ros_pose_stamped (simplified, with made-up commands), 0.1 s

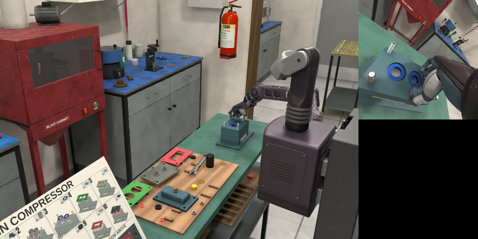R 494 -565 90, 0 0 -100, 99 -16 0, 28, tips 13 11 90, 13 67 91, 5 37 62, -8 34 55, -18 32 49. Base. Camera -202 885 775, 54 -75 -39, -81 -59 0
pose: {position: {x: 0.4942, y: -0.5647, z: 0.0904}, orientation: {x: 0.762, y: 0.648, z: -0.001, w: 0.002}}
gripper: {position: 0.0282}
thumb: {thumb_x: 0.0125, thumb_y: 0.0111, thumb_z: 0.0904}
index: {index_x: 0.0130, index_y: 0.0671, index_z: 0.0913}
middle: {middle_x: 0.0054, middle_y: 0.0366, middle_z: 0.0624}
ring: {ring_x: -0.0082, ring_y: 0.0340, ring_z: 0.0552}
little: {little_x: -0.0180, little_y: 0.0323, little_z: 0.0494}
base: {forward: 0.0000, left: 0.0000, turn_left: 0.000}

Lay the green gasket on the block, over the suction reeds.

pose: {position: {x: 0.4947, y: -0.5639, z: 0.1095}, orientation: {x: 0.762, y: 0.648, z: -0.001, w: 0.002}}
gripper: {position: 0.0273}
thumb: {thumb_x: 0.0125, thumb_y: 0.0121, thumb_z: 0.0904}
index: {index_x: 0.0130, index_y: 0.0661, index_z: 0.0913}
middle: {middle_x: 0.0054, middle_y: 0.0367, middle_z: 0.0619}
ring: {ring_x: -0.0083, ring_y: 0.0333, ring_z: 0.0548}
little: {little_x: -0.0179, little_y: 0.0324, little_z: 0.0495}
